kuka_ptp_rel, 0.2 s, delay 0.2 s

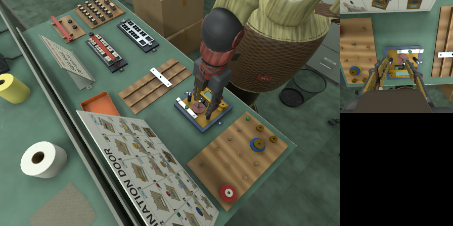R joints 30 12 34 101 1 33 6, 464 -250 126, 0 0 -100, -60 -80 0, 55. Torso joints 310. Base. Camera 784 -268 635, -44 -15 -88, -24 97 -4

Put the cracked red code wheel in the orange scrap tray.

PTP_REL {A1 0.33, A2 1.51, A3 0.98, A4 -0.51, A5 -0.07, A6 -2.00, A7 -0.26}
